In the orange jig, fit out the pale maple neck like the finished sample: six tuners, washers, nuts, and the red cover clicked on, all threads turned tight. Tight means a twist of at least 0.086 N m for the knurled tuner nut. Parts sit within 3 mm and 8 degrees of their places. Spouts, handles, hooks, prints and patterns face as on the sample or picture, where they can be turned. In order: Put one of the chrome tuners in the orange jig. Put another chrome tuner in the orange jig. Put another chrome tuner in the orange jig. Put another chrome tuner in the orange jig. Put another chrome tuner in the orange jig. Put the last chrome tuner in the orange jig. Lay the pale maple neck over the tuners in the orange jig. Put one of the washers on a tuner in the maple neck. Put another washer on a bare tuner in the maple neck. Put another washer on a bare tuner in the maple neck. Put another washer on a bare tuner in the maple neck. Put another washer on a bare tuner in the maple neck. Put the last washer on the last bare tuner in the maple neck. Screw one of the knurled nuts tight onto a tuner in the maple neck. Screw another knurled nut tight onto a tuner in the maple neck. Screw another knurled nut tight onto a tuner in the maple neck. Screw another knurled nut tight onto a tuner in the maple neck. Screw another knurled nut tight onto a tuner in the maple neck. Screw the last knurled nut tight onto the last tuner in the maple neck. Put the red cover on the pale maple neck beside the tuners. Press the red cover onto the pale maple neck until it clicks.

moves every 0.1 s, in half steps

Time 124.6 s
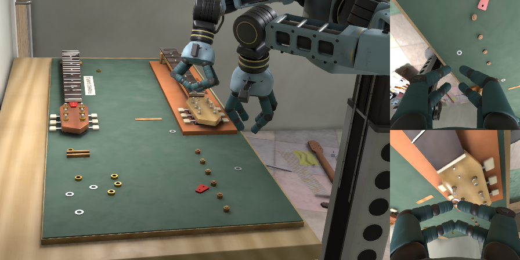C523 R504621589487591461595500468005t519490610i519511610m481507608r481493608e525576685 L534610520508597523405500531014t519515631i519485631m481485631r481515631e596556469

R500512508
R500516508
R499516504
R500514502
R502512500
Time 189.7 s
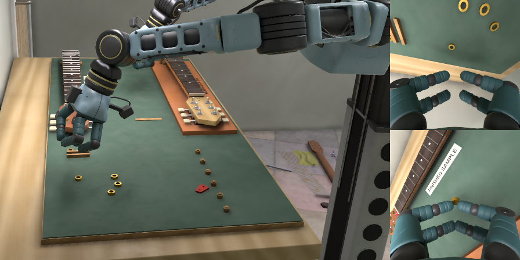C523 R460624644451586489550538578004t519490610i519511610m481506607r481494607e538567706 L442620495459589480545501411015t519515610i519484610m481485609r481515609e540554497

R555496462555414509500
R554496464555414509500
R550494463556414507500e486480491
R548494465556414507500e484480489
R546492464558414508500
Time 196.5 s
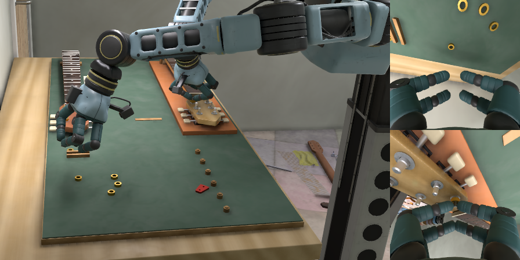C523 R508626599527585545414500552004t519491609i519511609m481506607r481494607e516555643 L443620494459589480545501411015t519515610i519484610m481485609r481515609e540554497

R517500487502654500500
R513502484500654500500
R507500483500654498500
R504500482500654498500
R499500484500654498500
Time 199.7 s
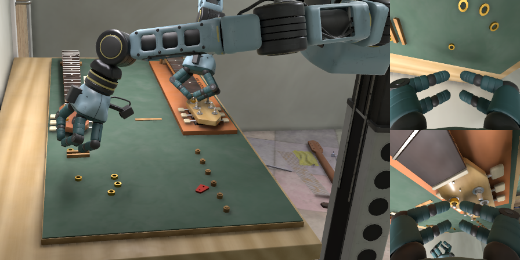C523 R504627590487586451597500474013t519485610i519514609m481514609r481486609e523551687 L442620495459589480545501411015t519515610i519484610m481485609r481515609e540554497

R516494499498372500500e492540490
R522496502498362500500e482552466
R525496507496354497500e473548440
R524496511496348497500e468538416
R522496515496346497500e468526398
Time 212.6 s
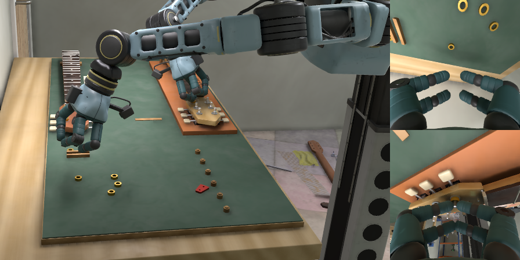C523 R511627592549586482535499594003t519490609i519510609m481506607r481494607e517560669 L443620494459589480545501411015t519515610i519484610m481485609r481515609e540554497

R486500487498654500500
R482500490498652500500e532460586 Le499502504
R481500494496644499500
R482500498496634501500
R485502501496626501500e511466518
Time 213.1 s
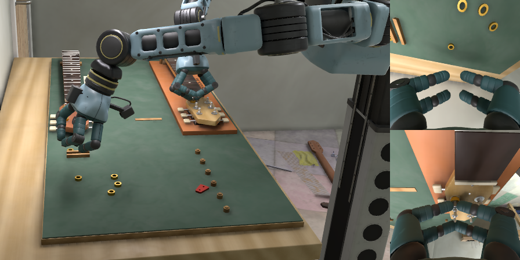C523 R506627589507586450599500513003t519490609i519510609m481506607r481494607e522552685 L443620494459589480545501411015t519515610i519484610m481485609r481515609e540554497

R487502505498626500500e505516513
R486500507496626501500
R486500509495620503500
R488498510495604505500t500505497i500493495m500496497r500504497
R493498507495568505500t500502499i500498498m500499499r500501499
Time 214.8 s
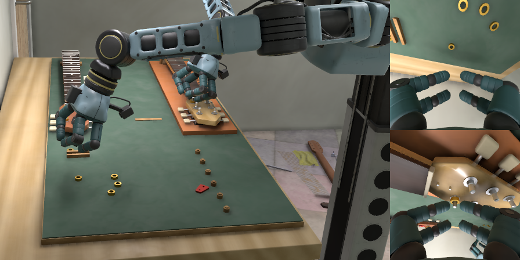C523 R501627591459585467563501422013t519485609i519515609m481514608r481486609e521559683 L442620494459589480545501411015t519515610i519484610m481485609r481515609e540554497

R509500496500438500500
R513498497500404498500
R517496495500384498500
R519494496498376500500
R517492495496374499500
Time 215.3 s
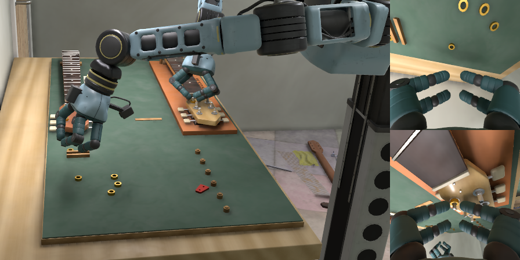C523 R504627590487586451597500475013t519485609i519515609m481514609r481486609e523553688 L442620495459589480545501411015t519515610i519484610m481485609r481515609e540554497

R518494500496370499500
R522496504498362500500
R525496507496352497500
R524496511496348497500
R520496514496346497500
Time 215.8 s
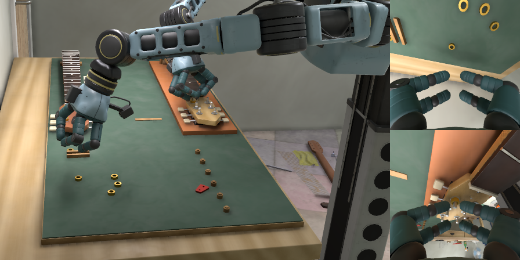C523 R509627591536585462573499568013t519485609i519515609m481514609r481486609e520560679 L442620495459589480545501411015t519515610i519484610m481485609r481515609e540554497

R514496519498346500500e471508382
R510498520500346500500e477500371
R505498524502346500500e488492377
R499498524502348500500e495490383
R495500524502348500500
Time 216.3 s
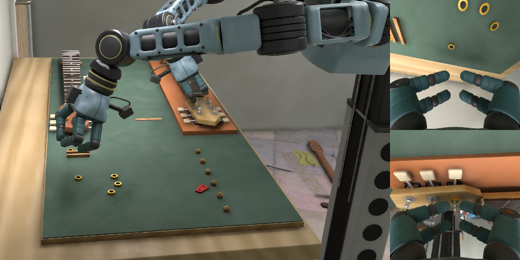C523 R511626596551585514472500596013t519485609i519515609m481514609r481486609e515561655 L442620494459589480545501411015t519515610i519484610m481485609r481515609e540554497

R489500522502348502500
R484500517502346502500e506460430
R479498514502346502500e507450444
R478498510502346502500e506446469
R478498506502348500500
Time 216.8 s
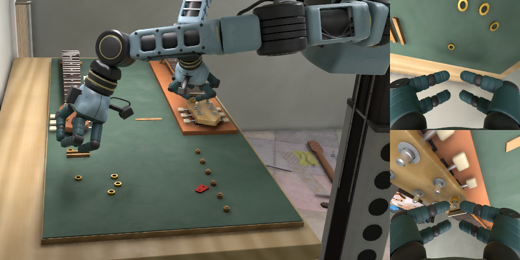C523 R506626600510585552402500519013t519485609i519515609m481514609r481486609e517553642 L442620494459589480545501411015t519515610i519484610m481485609r481515609e540554497

R480500500500348500500
R481500494500348500500
R484502491500348500500e497466546
R486502487502356500500e499464555
R493502486502374500500e499472555
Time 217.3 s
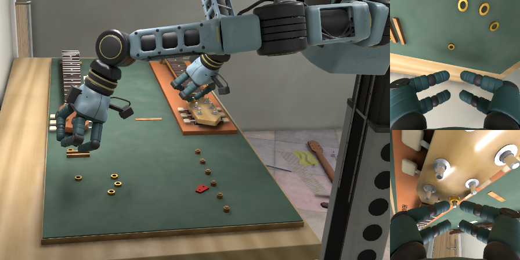C523 R501627598458585533439500421013t519485609i519515609m481514609r481486609e516545648 L442620494459589480545501411015t519515610i519484610m481485609r481515609e540554497

R497500487500402498500t500505500i500495500m500496501r500505500e503472547
R500500492500442498500e502482531
Rt500505500i500495500m500495500r500505500e501494516
Rt500503500m500495500r500505500
Rt500499500i500500499m500495500r500505500
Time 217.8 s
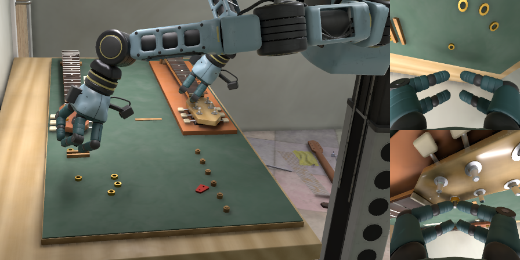C523 R500627596448585512478501402004t519490610i519511610m481509609r481491609e517541654 L442620494459589480545501411015t519515610i519484610m481485609r481515609e540554497

Rm500495500r500505500
R502500502t500506496i500492495m500494495r500506495
Rt500506497i500493496m500496495r500504495
Rt500504498i500494497m500497496r500503496
Rt500504497i500493496m500497497
Rt500505497m500496497r500504497
Ri500492495
Rt500506496m500495496r500505496
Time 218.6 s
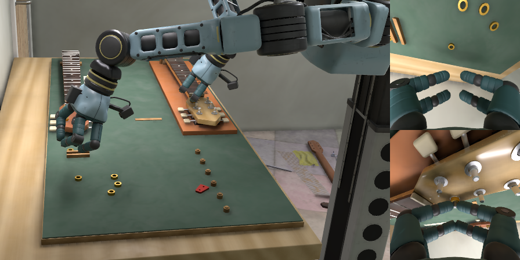C523 R500627596449585512478501402004t519490609i519510609m481506607r481494607e517541654 L442620494459589480545501411015t519515610i519484610m481485609r481515609e540554497

Ri500491494m500494496
hold
R503500505500522502500t500507495i500490493m500493495r500506495
R504500509500550502500
R507500514500586502500i500488491m500493494r500508494
R511500517500612500500t500508494m500492494
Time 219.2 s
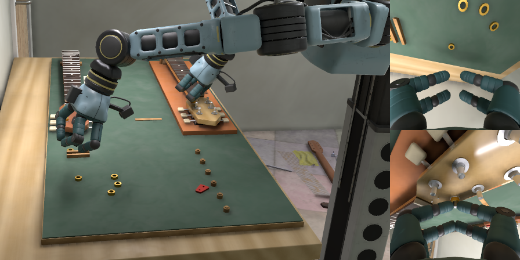C523 R500627598454585527449500414004t519490609i519510609m481506607r481495607e517543650 L442620494459589480545501411015t519515610i519484610m481485609r481515609e540554497

R515500515500630500500i500487491
R518500514500638500500r500508494
R520500510500640502500t500509493i500486489m500491492r500509492
R523500507500640502500m500490492r500510492
R524502503500640502500t500510492i500485488
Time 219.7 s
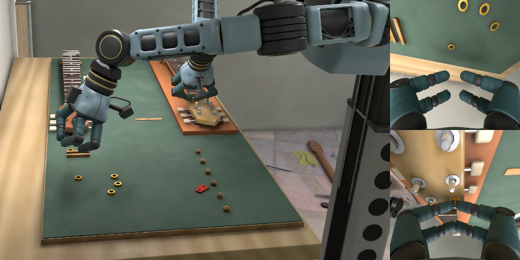C523 R505627600497585553400500495004t519490609i519510609m481505607r481495607e516553643 L442620494459589480545501411015t519515610i519484610m481485609r481515609e540554497

R523502498500640500500i500485487m500489491r500511491
R522502494500642500500t500511492i500484487
R520502492500642500500t500511491i500484486m500489490r500512490
R517502487500642500500m500488490
R513502484500640500500i500483485m500488489r500512489
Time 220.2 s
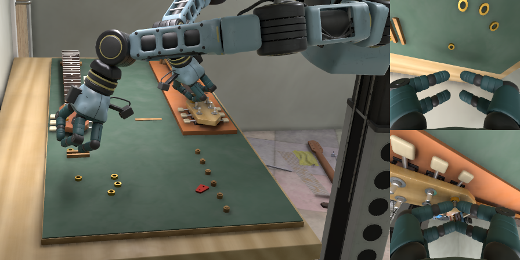C523 R510627598543585530443500582004t519490609i519510609m481505607r481495607e516560648 L442620494459589480545501411015t519515610i519484610m481485609r481515609e540554497

R507502483500640500500e498512581
R504502482500640500500t500512490i500482484m500487488r500513488e502506592
R500502482500642498500e510502604
R496502481500642498500t500513489i500481482m500486487r500514487
R491502484498638500500
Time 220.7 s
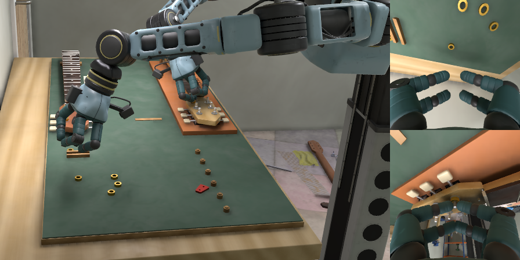C523 R511627592548585480540499592004t519490609i519510609m481505607r481495607e516561668 L443620494459589480545501411015t519515610i519484610m481485609r481515609e540554497

R488502487498634500500i500480481m500485486r500515486
R488500489498626500500
R485500493498620500500t500514488i500480480m500484485r500515485
R487500495498612500500e521458547
R486500499498604500500t500515487i500479479m500484484r500516484
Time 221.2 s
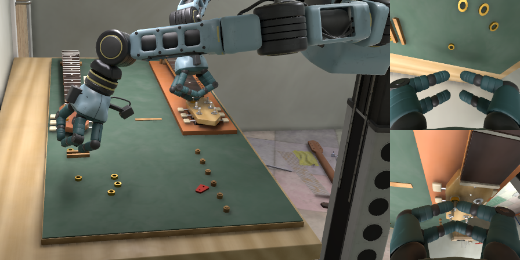C523 R507627589514586451596500528004t519490609i519510609m481505607r481495607e522556684 L443620494459589480545501411015t519515610i519484610m481485609r481515609e540554497

R487500502496596499500
R489500502496590499500i500479477m500483483
R491502504498584502500
R493502505498576500500
R493500505498570502500
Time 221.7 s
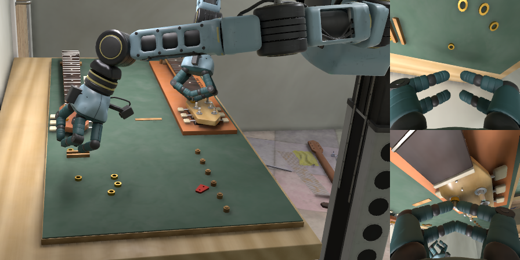C523 R503627589483585451594500467004t519490609i519510609m481505607r481495607e523548685 L442620494459589480545501411015t519515610i519484610m481485609r481515609e540555497

R493500505498562502500t500513489i500481482m500485486r500515486
R497500505498546502500t500506496i500491494m500493495r500507495
Rt500499500i500501500m500501500r500499500
Rt500497500i500503500m500503500r500497500
Rt500495500i500506500m500504499r500496499
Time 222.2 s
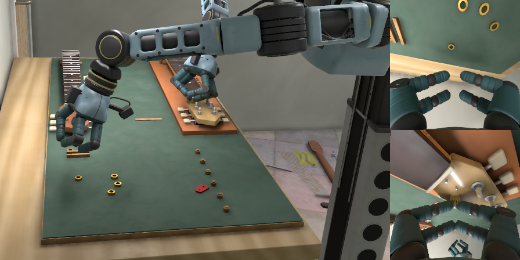C523 R502627590471585456583500444007t519488609i519511609m481508608r481493607e522551685 L442620494459589480545501411015t519515610i519484610m481485609r481515609e540555497

Rt500495500
Rt500498500i500502500m500504500r500495500
Rm500504501r500495501
Rm500504502r500496502
Rr500497502
Rm500502501
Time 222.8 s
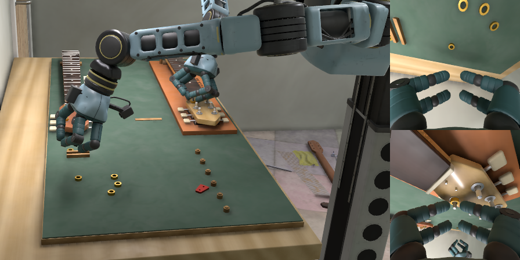C523 R502627590470585456583500445013t519485609i519515609m481514609r481486609e522552685 L442620494459589480545501411015t519515610i519484610m481485609r481515609e540555497

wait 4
R502500500
hold
hold
R502488502 L503506507
R500476508502500498500 L502518511t500501499i500499499m500498500r500502500
R495462524505500497500 L502534513e487510516
R487454542509500494500 L500546510t500501500i500499500
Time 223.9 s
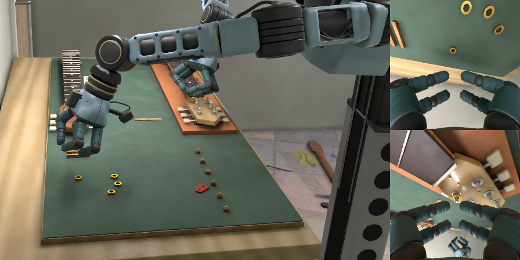C523 R502623592471586457583500445013t519485609i519515609m481514609r481486609e523549686 L442624496459589480545501411016t519516609i519484609m481484609r481516609e539556497

R480452567514500491500 L500550508
R474454587519500487500 L503546505
R469460604522500484500 L503530505
R467466614524500482500e541476549 L504514503
R464476619526500483500
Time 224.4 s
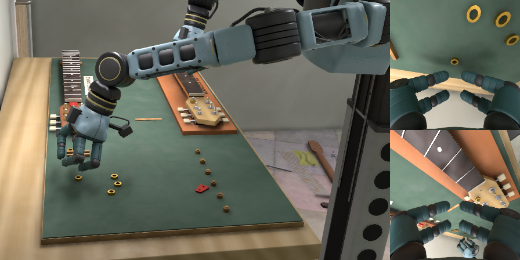C523 R495615611480593470583500445013t519485609i519515609m481514609r481486609e530542696 L442631497459589480545501411017t519516609i519483609m481483609r481517609e538559500

R463482623528500483500
R462490625528500483500
R464496625528500481500
R465502622528500483500
R468506616526502483500
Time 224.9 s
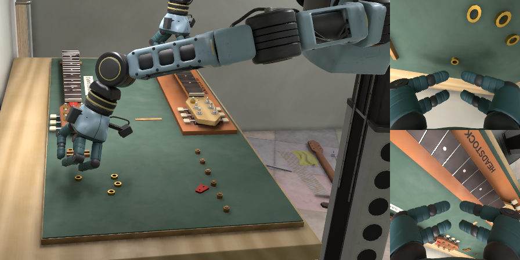C523 R488614637492599487584500445013t519485609i519515609m481514609r481486609e537542704 L442631497459589480545501411017t519516609i519483609m481483609r481517609e538559500

R471510602523502486500e504498503
R476512587521500488500
R483514566516500491500
R489514547513500495500
R494510527
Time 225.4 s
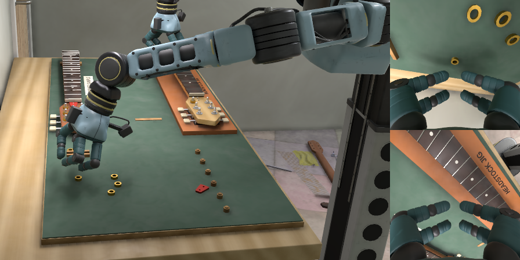C523 R483616653499600499583500445013t519485609i519515609m481514609r481486609e538542705 L442631497459589480545501411017t519516609i519483609m481483609r481517609e538559500

R498506512504500499500
hold
R502500500
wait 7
R502498498
hold
hold
L500508500
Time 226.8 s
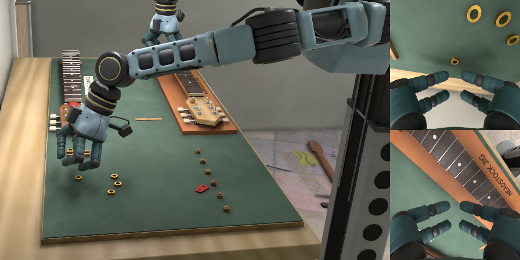C523 R483617653500600500583500445013t519485609i519515609m481514609r481486609e537542704 L442631497459589480545501411017t519516609i519483609m481483609r481517609e538559500

L498518500498500500500
L500528500
L502532500
L502526500
L502518500
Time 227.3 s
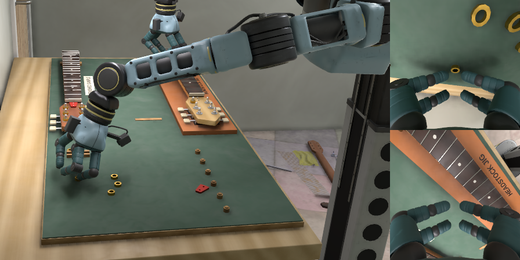C523 R483617653500600500583500445013t519485609i519515609m481514609r481486609e537542704 L441637497460589479545500411017t519516609i519483609m481483609r481517609e536562502

hold
L504502501
hold
Lt500495500i500505500m500505500r500495500
hold
Lt500495500i500505500
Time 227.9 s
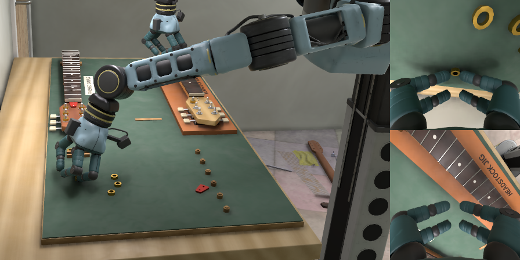C523 R483617653500600500583500445013t519485609i519515609m481514609r481486609e537542704 L441638497459589479545500411010t519513609i519486609m481486609r481514609e536563503

Lt500495500i500505500m500505500r500495500
Lt500499500i500501500
Lm500505500r500495500
Lm500505500r500495500
Lm500505500r500495500
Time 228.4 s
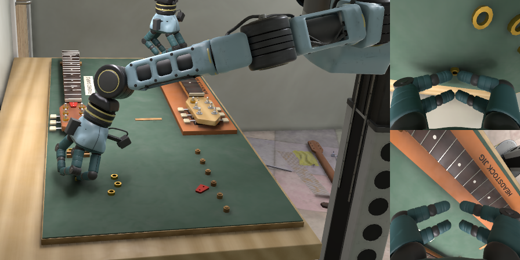C523 R483617653500600500583500445013t519485609i519515609m481514609r481486609e537542704 L441638497460589479545500411006t519511609i519488609m481493609r481508609e536563503

Lt500498499i500502499m500501499r500500499
Lt500497498i500504497m500501497r500499497
Lt500498499i500503498m500501498r500499498
Lt500498499i500503498
Li500503499
hold
Lr500498499
Li500504498m500502499
Lt500497498m500503498r500497498
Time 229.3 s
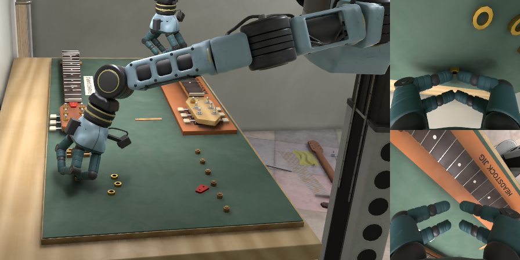C523 R483617654500600500583500445013t519485609i519515609m481514609r481486609e537542704 L441638497460589479545500411004t519509609i519490609m481493608r481507608e536563503

L504494501i500505497m500504498r500496498
L505484503i500506496m500504497r500496497
L510470510500504500500i500505497m500503498r500497498
L520456522500508498500t500498499i500503498m500501499r500499499
L535450540500514498500
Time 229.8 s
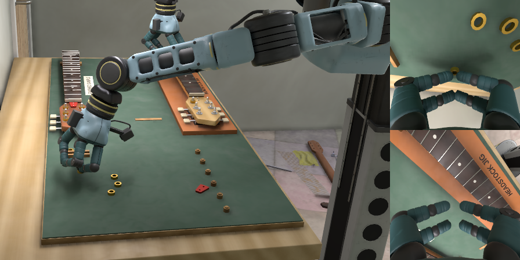C523 R483617653500600500583500445013t519485609i519515609m481514609r481486609e537542704 L443633499459589480543500410004t519509609i519490609m481494608r481506608e537560500

L549446559501520496500
L564448578501524496500i500504498m500502499r500498499
L573452592501528494500t500497498i500505497m500503498r500497498
L578460599501532494500
L581466604503534496500t500496497i500506496m500504497r500496497
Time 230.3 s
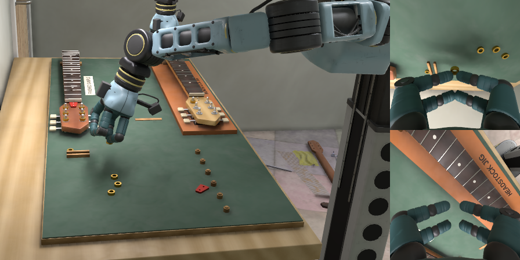C523 R483617653500600500583500445013t519485609i519515609m481514609r481486609e537542704 L456623516459590488525499403004t519509609i519490609m481494608r481506608e544551491

L583472605503534496500i500507496e522474480
L585476605503534496500m500504497r500496497
L584482607501534496500
L586486607501536496500
L584488607502536498500
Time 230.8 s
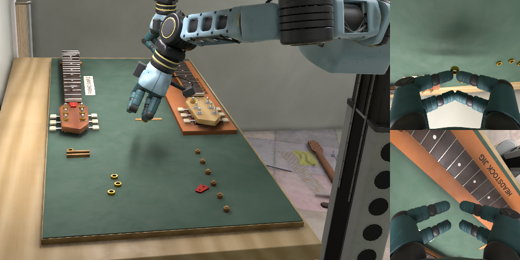C523 R483617653500600500583500445013t519485609i519515609m481514609r481486609e537542704 L473619539458591499501499400003t519509608i519490609m481494607r481506607e549547488

L586490607502536500500
L586494607502536500500e489492512
L586496607502536500500e484490517
L584500607502534502500e476490526
L585502605502534502500
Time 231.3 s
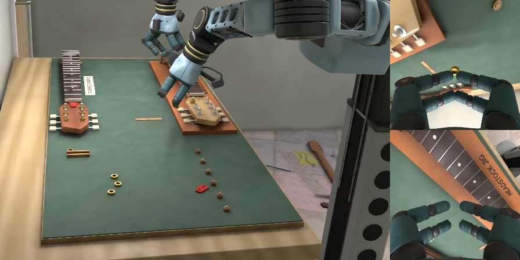C523 R483617653500600500583500445013t519485609i519515609m481514609r481486609e537543704 L490618561458590510476500403003t519509608i519490609m481494607r481506607e547545490

L580504598502532502500
L571506584502528502500
L558508567502522502500
L543510550502518502500t500497499
L530510535502512502500t500498499i500505496m500502499r500498499
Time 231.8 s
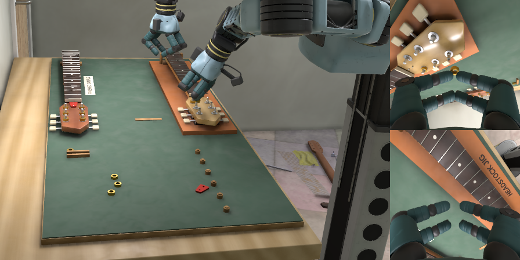C523 R483617654500600500583500445013t519485609i519515609m481514609r481486609e537542704 L503619577459589517460499408003t519509609i519490609m481494607r481506607e541546496

Lt500498500i500504497m500501500r500499500
Lt500498499i500503497
R502498498
hold
hold
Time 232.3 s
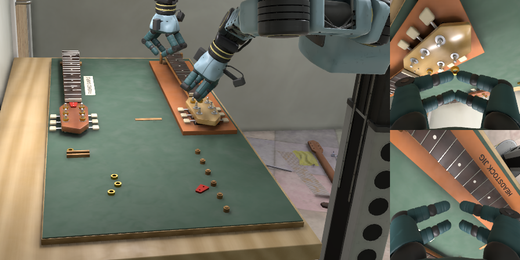C523 R483617654500600500583500445013t519485609i519515609m481514609r481486609e537542704 L504620579458589519458499409003t519510610i519490608m481494608r481507608e540546497

hold
hold
hold
hold
L502500498
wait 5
L502500498495500495500t500497498i500502499
L500500498489500492500e487488522
L500500500486500487500
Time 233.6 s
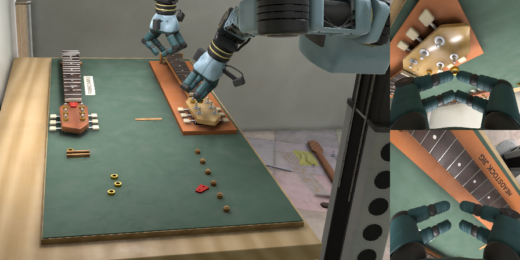C523 R483617653500600500583500445013t519485609i519515609m481514609r481486609e537542704 L504620578460590517458498409004t519509609i519490609m481494608r481507608e540546498

L502500502484500487500
L502502502484500487500
L502502500486500487500
L502500500
L502500500495500495500
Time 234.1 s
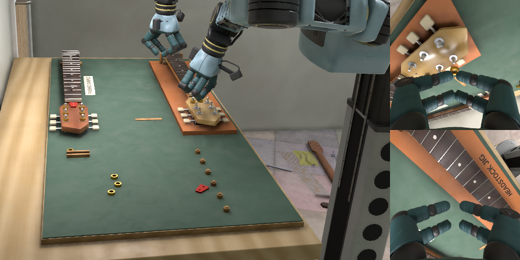C523 R483617654500600500583500445013t519485609i519515609m481514609r481486609e537542704 L504621578469595507458493410003t519509609i519489609m481494608r481507608e536544504

hold
hold
hold
L502498498
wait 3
L502508498
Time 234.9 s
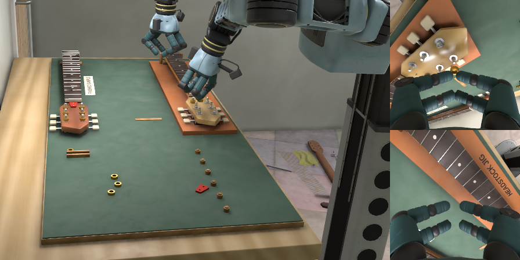C523 R483617654500600500583500445013t519485609i519515609m481514609r481486609e537542704 L504621579470595506458492410003t519509609i519489609m481494608r481507608e536544504

L503516496
L503520496
L502518498
L502514498
L502512500e497502505
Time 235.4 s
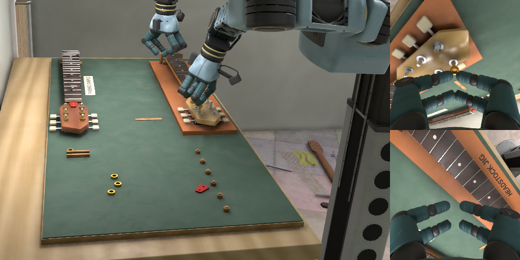C523 R483617654500600500583500445013t519485609i519515609m481514609r481486609e537542704 L504624578470595506458492410003t519509609i519489609m481494608r481507608e535546505

L502514498e496504507
L502516498e497504505
L502516498
L502516498
hold
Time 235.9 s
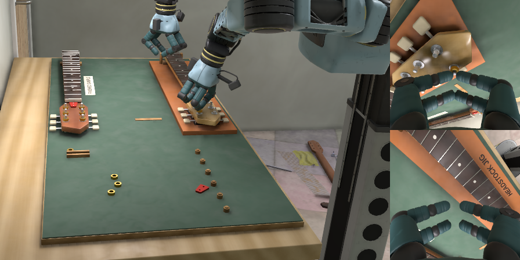C523 R483617654500600500583500445013t519485609i519515609m481514609r481486609e537543704 L504628578470595506458492410004t519509609i519489609m481494608r481507608e535546505

hold
Li500504498
Lm500502498r500498498
Lt500497498i500505498m500503498r500497498
Lt500497497i500506497m500504497r500496497
L504500501509516506500t500495496i500508495m500505496r500495496
L505498505527544518500m500506496r500494496
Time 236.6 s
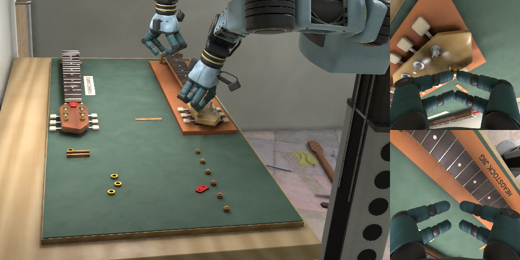C523 R483617654500600500583500445013t519485609i519515609m481514609r481486609e537543704 L504628579469595510454494411004t519509609i519490609m481494608r481506608e535547505

L511496508535580519500e550508424
L518498512528612514500
L520498512513630507500
L522500511505638503500
L523500507504640503500
